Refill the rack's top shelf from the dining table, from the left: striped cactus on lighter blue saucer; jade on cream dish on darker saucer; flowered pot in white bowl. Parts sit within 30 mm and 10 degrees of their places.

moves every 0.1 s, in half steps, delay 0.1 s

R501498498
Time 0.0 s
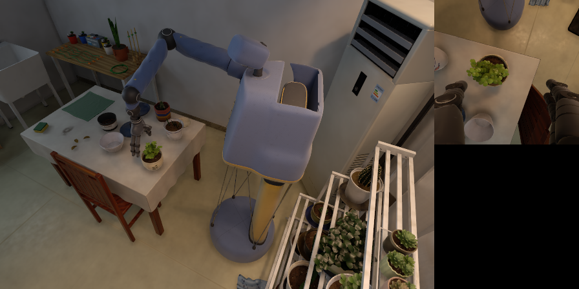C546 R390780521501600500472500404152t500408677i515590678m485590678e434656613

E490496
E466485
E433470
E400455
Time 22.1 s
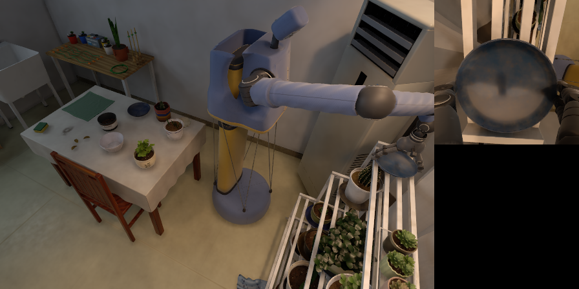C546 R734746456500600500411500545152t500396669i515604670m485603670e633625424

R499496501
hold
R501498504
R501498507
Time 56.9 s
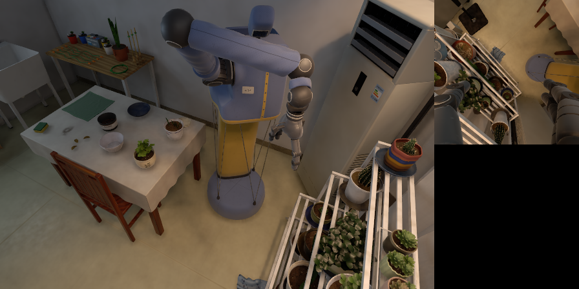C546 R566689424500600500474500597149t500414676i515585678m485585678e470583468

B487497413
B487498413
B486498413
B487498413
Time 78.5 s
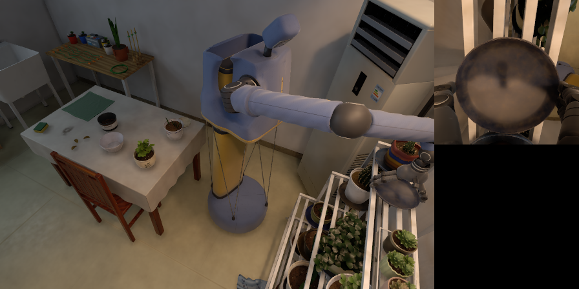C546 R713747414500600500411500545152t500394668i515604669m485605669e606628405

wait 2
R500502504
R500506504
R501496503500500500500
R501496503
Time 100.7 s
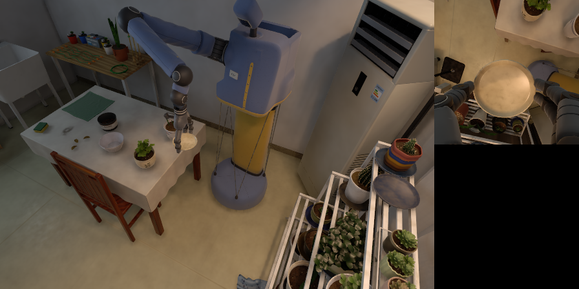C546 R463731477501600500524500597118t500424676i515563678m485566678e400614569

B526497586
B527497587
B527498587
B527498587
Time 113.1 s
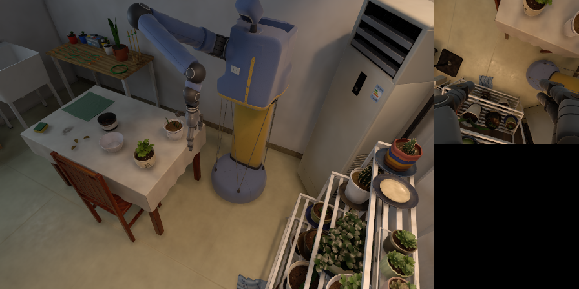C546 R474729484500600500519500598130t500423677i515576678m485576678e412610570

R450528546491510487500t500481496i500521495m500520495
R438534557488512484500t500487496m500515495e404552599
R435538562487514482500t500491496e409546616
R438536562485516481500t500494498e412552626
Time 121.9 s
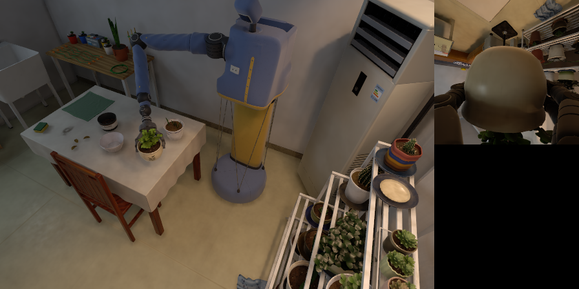C546 R403781515523535409597500524132t500420678i515575678m485574678e370691686

R553410446499508501500
R553410446497508500500
R555412444499508499500
R555410444500508500500e488478449
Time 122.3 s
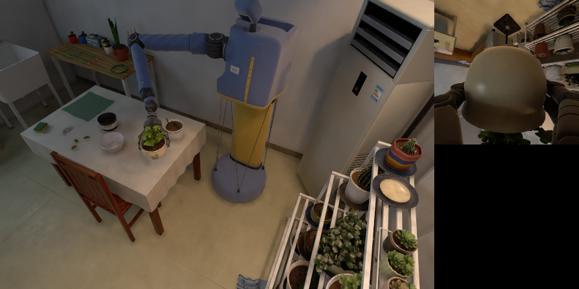C546 R414763502517534408598500518132t500421678i515575678m485574678e368689679

R553410446499508501500e490474442
R553412446499508501500e491476437
R555412444499508499500t500533503m500471502e492472432
R555412444499510499500
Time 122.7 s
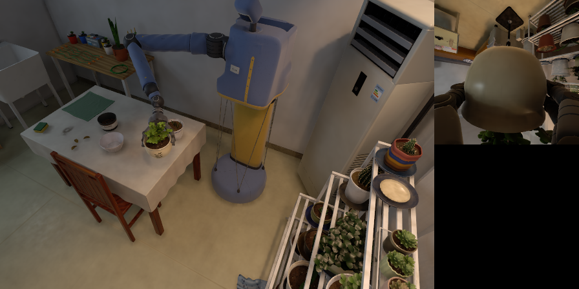C546 R425746490511535407599500512132t500420678i515575678m485574678e365684666

R553412446499510501500
R552416447499508501500
R549422453500506500500e502456425
R540434461500506500500e504456436
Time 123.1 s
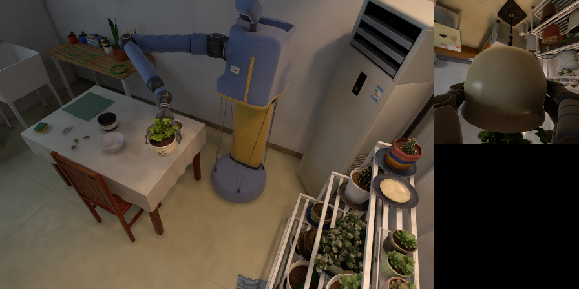C546 R435729477505534406600500505132t500420678i515575678m485574678e364677648

R531448472499506501500
R521464484
R509480495
R504490502500500500500
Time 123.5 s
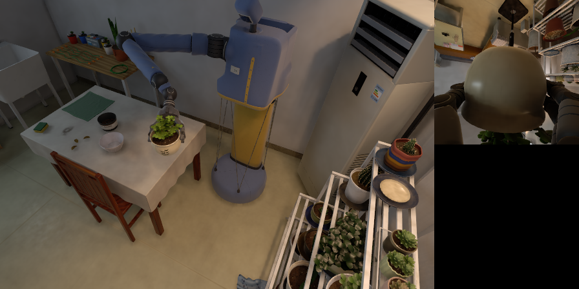C546 R440720471501534406600500501132t500420678i515575678m485574678e365669636

hold
hold
B500500501
B502499507
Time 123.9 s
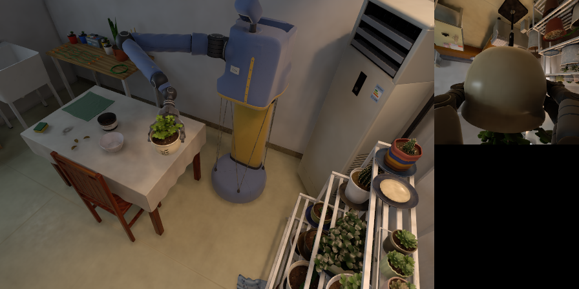C546 R440720472501534406600500501132t500420678i515575678m485574678e365669636

Rt500532503i500469502 B504499514
B506498522
B508498530
B510497538
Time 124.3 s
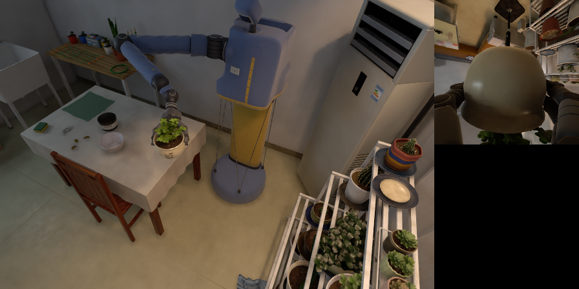C546 R447720464506534406600500507132t500420677i515575678m485573678e364669627

B512497545
B514496551
B516496557
B517496563
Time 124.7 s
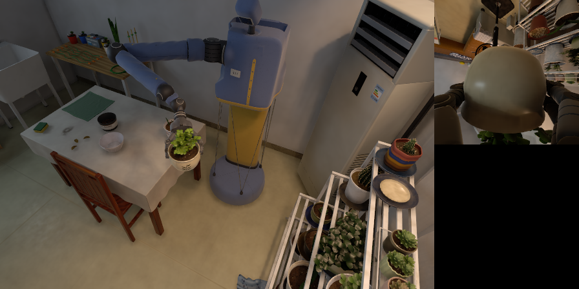C546 R468720445519534408598500520132t500420677i515575678m485573678e363669597

B519496568
B520495573
B521495576
B522495579
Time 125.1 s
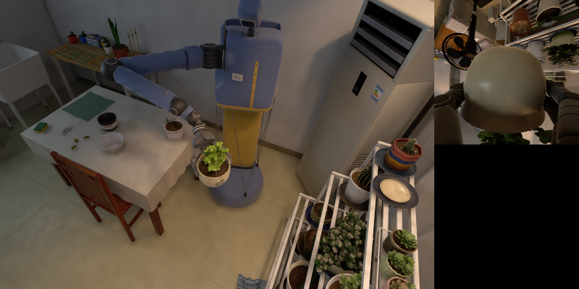C546 R504720423538534414591500540132t500420677i515575678m485573678e369669551

B523495582
B523495584
B523495584
B523495584
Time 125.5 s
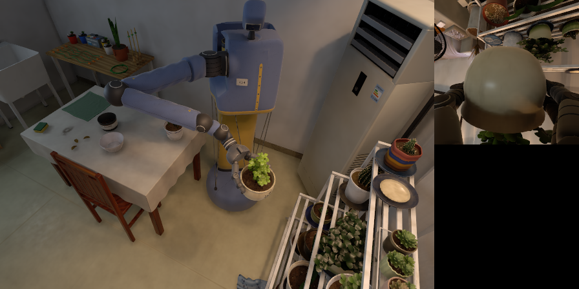C546 R551720407558534426579500562132t500420677i515575678m485573678e388669499

B523495583
B522495582
B522495580
B521495577
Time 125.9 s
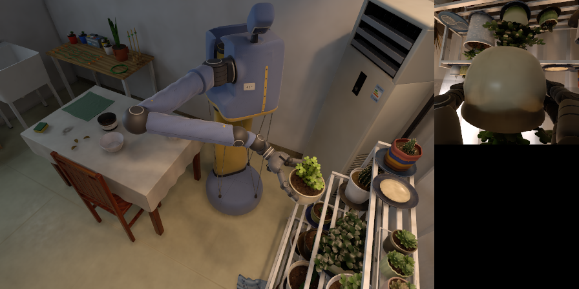C546 R600720403574534443561500579132t500420677i515575678m485573678e420669452

B520495573
B519496569
B518496564
B516496558
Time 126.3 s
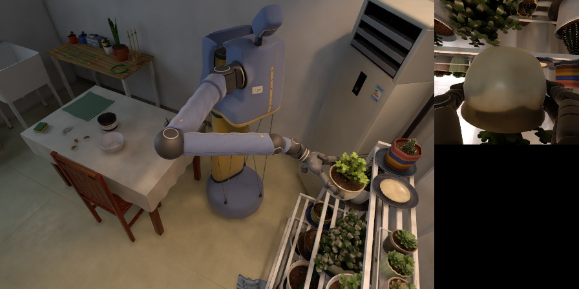C546 R643720410585534460543500590132t500420677i515575678m485573678e458669418

B514496552
B512497546
B511497539
B509498532
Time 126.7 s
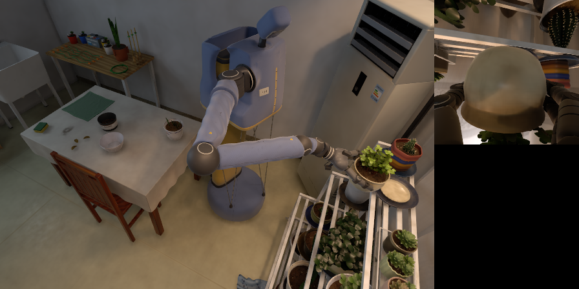C546 R671720420590534473529500596132t500420677i515575678m485573678e489669400

B506498524
B504499516
B502500508
hold
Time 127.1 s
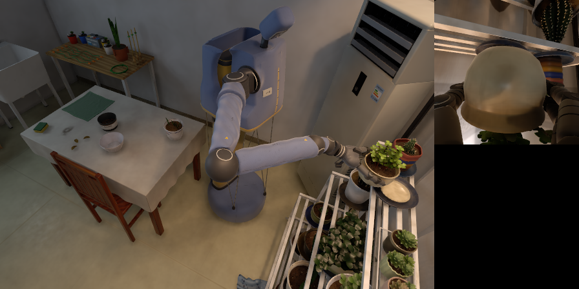C546 R683720426592534479523500597132t500420677i515575678m485573678e505669392

Rt500531503i500469502
hold
hold
hold
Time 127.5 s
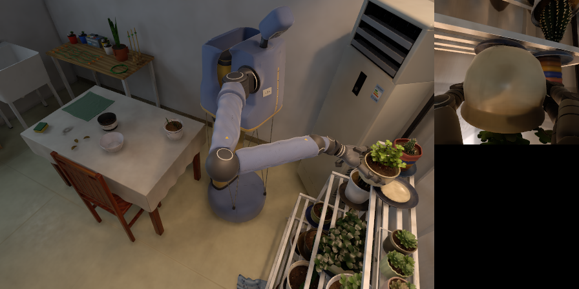C546 R683720426592534479522500597132t500419677i515574678m485573678e506669392

hold
hold
R501492503
R516494498
R533496493
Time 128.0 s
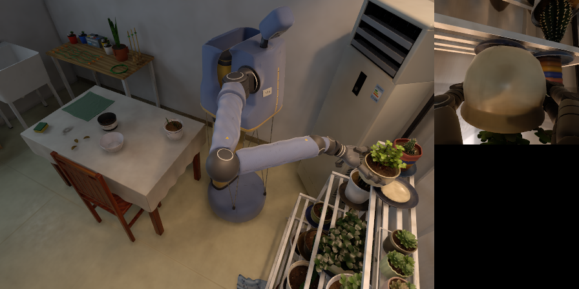C546 R683720426592534479522500597132t500419677i515574678m485573678e506669392

R552500487
R567502480500502500500e559502494
R577502475498504499500e568498495
R583500473e574502497
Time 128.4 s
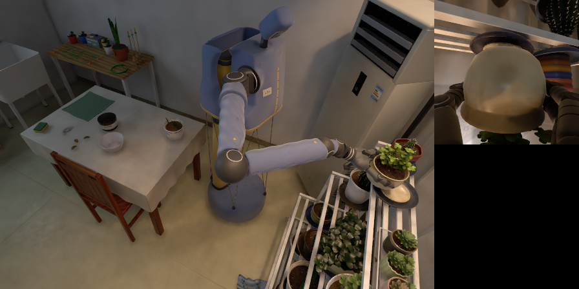C546 R694721422591534479523500597132t500419677i515574678m485573679e516669391

R573506477e566506498
R558510481500502500500e549514499
R534522489e534522499
R514532497e513528499
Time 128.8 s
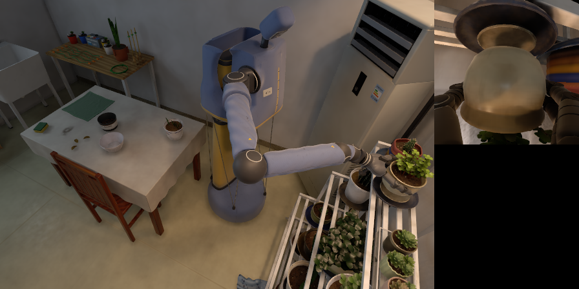C546 R710725416591534477524500597132t500419677i515574678m485573679e530670390

R501530503e508526498
R498518503e501520498
R498512506e503512499
R499510504
